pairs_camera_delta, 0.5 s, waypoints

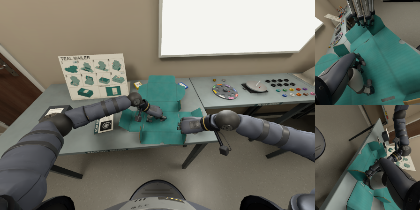R 141 136 550, -1 33 94, -100 3 -2, 0, tips 15 38 125, 21 52 126, 4 52 125, -12 53 122, -27 52 109. L -8 106 664, 0 66 75, -100 6 -5, 29, tips 16 -16 107, 16 -78 107, 6 -43 74, -10 -40 66, -21 -39 60. Base. Head 0 48. Camera 1411, 0 -67 -74

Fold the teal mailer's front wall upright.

R: position x=+2 y=-16 z=+16 rotation rx=-17.6 ry=+0.5 rz=-0.6 thumb thumb_x=+4 thumb_y=+33 thumb_z=-17 index index_x=-2 index_y=-21 index_z=-10 middle middle_x=+1 middle_y=-11 middle_z=-5 ring ring_x=+0 ring_y=-6 ring_z=+0 little little_x=+0 little_y=-3 little_z=-1 | L: position x=+0 y=+14 z=+16 rotation rx=-1.0 ry=+0.3 rz=+0.4 grip=+5 thumb thumb_x=-3 thumb_y=+1 thumb_z=+1 index index_x=-1 index_y=-6 index_z=+3 middle middle_x=+0 middle_y=+0 middle_z=+0 ring ring_x=+0 ring_y=+0 ring_z=+0 little little_x=+0 little_y=+0 little_z=+0 | base forward=+0 left=+0 turn_left=+0.0
